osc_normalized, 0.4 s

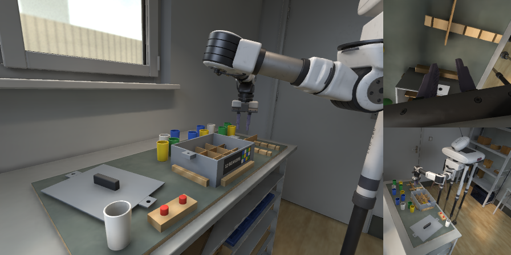R 561 -250 131, 0 0 -100, -99 -17 0, 30. Base. Camera 423 621 315, 40 -89 -22, -91 -42 4

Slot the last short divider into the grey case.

[-0.094, -0.330, -0.050, -0.009, -0.008, -0.450, 0.46, 0.000, 0.000, 0.000]
